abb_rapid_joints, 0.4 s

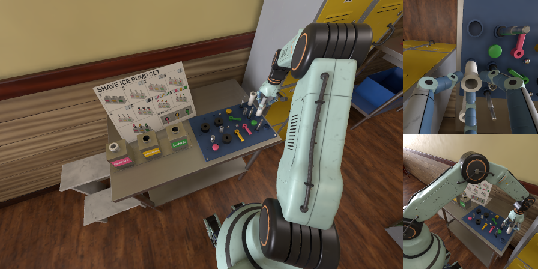R joints 35 42 80 6 52 -103, 469 -337 96, 0 0 -100, 42 91 0, 33, tips 0 -23 147, 22 13 147, -22 12 147. Torso joints 274. Base. Head -21 57. Camera 38 185 703, 51 -20 -84, -36 -93 0
MoveAbsJ [34.8,41.6,80.3,5.9,51.6,-103.2], vmax, fine, tool0;
g_MoveTo 32.7;
Set_thumb [0.0,-23.0,146.9];
Set_index [21.6,13.1,146.6];
Set_middle [-21.6,12.1,146.9];
Set_torso [274.4];
Set_base [0.0,0.0,0.0];
Set_head [-21.2,56.8];

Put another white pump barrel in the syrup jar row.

MoveAbsJ [34.9,40.7,80.3,5.9,52.6,-103.2], vmax, fine, tool0;
g_MoveTo 14.8;
Set_thumb [0.0,-10.2,141.3];
Set_index [5.4,2.8,139.0];
Set_middle [-4.8,2.4,138.4];
Set_base [-0.1,-0.1,0.0];
